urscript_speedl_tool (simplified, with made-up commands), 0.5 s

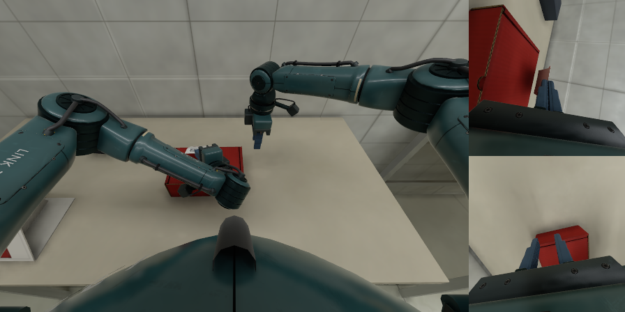R 72 415 438, -2 100 0, 2 0 -100, 30. L -105 408 376, -48 33 81, -1 -93 37, 0. Base. Head 0 48. Camera 569, 0 74 67, 100 0 0

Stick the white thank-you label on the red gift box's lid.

right: speedl(in_tool([0.000, 0.000, 0.000, 0.00, 0.00, 0.00]), a=5)
right: rq_move(184)
left: speedl(in_tool([-0.046, -0.004, -0.040, 0.01, 0.02, 0.01]), a=5)
left: rq_move(255)
set_base([0.000, 0.000, 0.000])
set_head([0.00, 0.00])
